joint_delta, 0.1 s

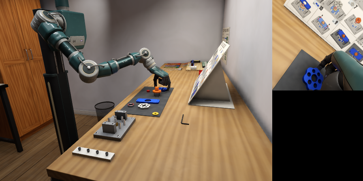R joints 41 3 -50 77 5 -77 48, 616 79 17, 0 0 -100, 100 2 0, 32, tips 15 15 124, 14 81 125, 7 44 67, -10 40 60, -21 40 54. Torso joints 711. Base. Camera 832 -896 318, -35 89 -30, 94 35 -6

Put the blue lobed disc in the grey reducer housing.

R502500502505504490497485t501514498i501484498m500500497r500500499l500501498 B500500500
